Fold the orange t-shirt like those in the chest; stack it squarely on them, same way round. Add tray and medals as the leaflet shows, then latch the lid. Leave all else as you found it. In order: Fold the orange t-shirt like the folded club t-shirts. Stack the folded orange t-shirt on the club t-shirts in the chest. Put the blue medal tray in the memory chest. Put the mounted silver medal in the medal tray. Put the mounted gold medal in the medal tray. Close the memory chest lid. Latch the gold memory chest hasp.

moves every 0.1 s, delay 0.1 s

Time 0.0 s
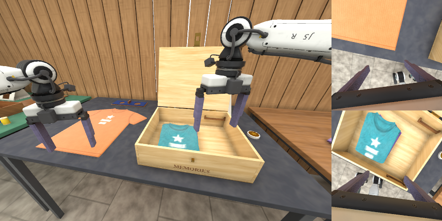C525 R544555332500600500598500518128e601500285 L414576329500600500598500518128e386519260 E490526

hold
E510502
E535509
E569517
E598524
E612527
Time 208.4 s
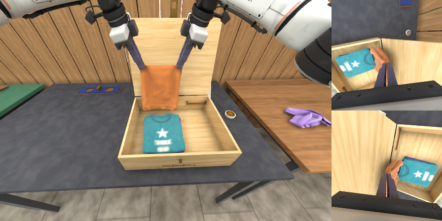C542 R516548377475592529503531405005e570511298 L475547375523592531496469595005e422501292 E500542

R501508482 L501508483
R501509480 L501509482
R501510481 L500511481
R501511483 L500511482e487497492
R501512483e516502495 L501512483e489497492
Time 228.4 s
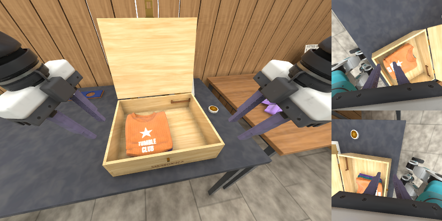C542 R553564303482597518512521403046e629522259 L450564304517597518514480597044e375506253 E500542

R500500499 B500500440
L500500501 B500500435
B500500431
R501500500 B500500428
B500500425
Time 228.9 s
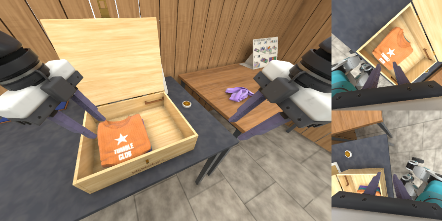C542 R553564302482597518512521403046e629522259 L450564304517597518514480597044e375506253 E500542

B500500422
B500500420
L501500500 B500500418
B500500417
B500500417
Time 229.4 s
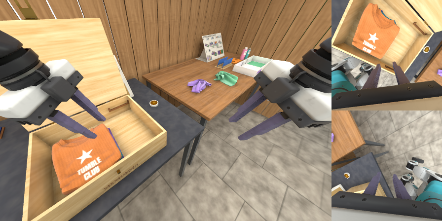C542 R553564302482597518512521403046e630522259 L450564304517597518514480597044e375506253 E500542

B500500417
B500500417
B500500418
B500500420
B500500423
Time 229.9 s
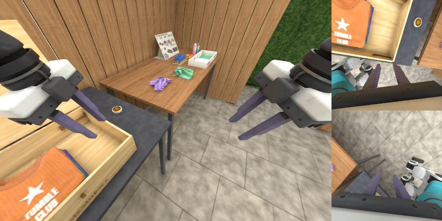C542 R553564302482597518512521403046e629522259 L451564304517597518514480597044e375506253 E500542

B500500425
B500500428
B500500432
B500500436
B500500440
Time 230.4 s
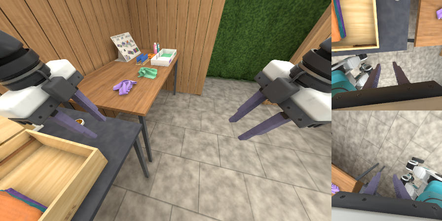C542 R553564302482597518512521403046e629522259 L451564304517597518514480597044e375506253 E500542

L499500499 B500500445
B500500451
R499500500 B500500457
B500500463
B500500468
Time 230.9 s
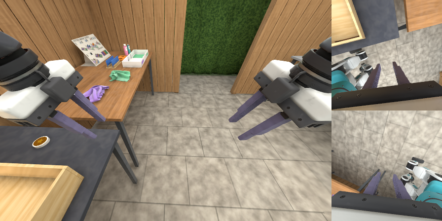C542 R553564302482597518512521403046e629522259 L450564304517597518514480597044e375506253 E500542

B500500474
B500500481
B500500488
R499500501 L499500500
B496500499
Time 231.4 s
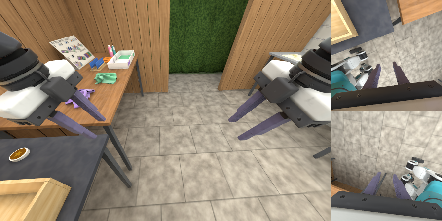C542 R553564302482597518512521403046e629522259 L450564304517597518514480597044e375506253 E500542

B486500500
B474500500
B463500500
B454500500
B446500500
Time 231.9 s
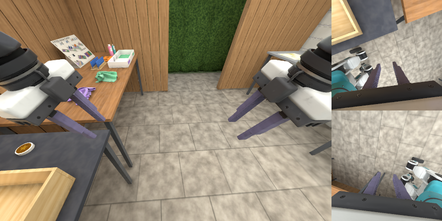C542 R553564303482597518512520403046e629522259 L450564304517597518514480597044e375507253 E500542

B440500500
B437500500
B436500500
B437500500
B440500500
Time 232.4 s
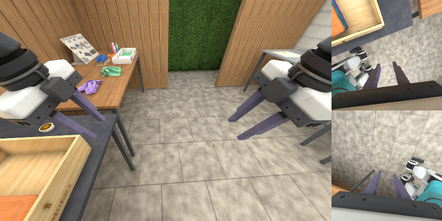C542 R553564303482597518512521403046e629522259 L450564304517597518514479597044e375507253 E500542

B445500500
B452500500
B461500499
B471500499
B481500500
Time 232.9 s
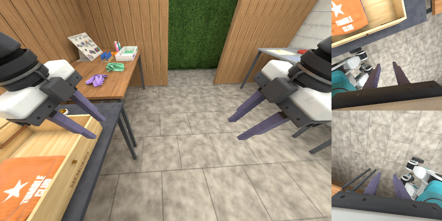C542 R553564303482597519512521403046e629522260 L450564304517597518514479597044e375507253 E500542

B492500501
B499500507
B502500519
L499500500 B501500533
B499500546
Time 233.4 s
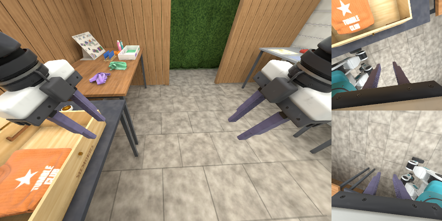C542 R553564303482597518512521403046e629522259 L450564304517597518514479597044e374507253 E500542

R499500500 B499500556
R499500500 B499500564
B500500569
L499500499 B500500572
B500500573
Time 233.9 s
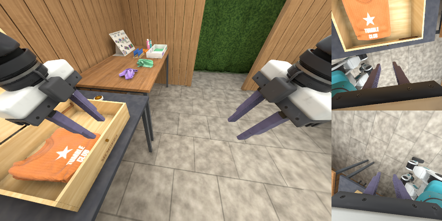C542 R552564303482597518512521403046e629522259 L450564304517597518514479597044e374507253 E500542

B500500571
B500500566
B500500559
B500500549
L501500500 B500500538
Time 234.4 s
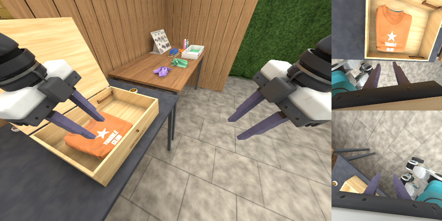C542 R553564303482597518512520403046e629522259 L450564303517597518514479597044e374507253 E500542

B500500525
L501500501 B500500511
R501500499 L501500501e502496500
hold
hold
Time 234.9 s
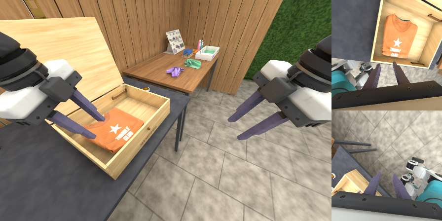C542 R553564303482597518512521403046e629522259 L450564304517597518514480597044e375506253 E500542

hold
E501499
E514497
E542492
E574485
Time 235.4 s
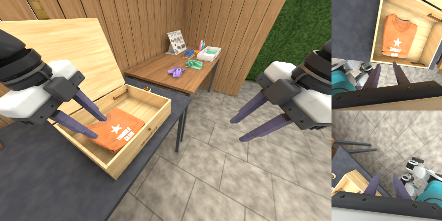C541 R555564301483597519509521403046e630522255 L452564305517597518517479596044e376506256 E502542

E599480
E607478
E595481
E566487
hold
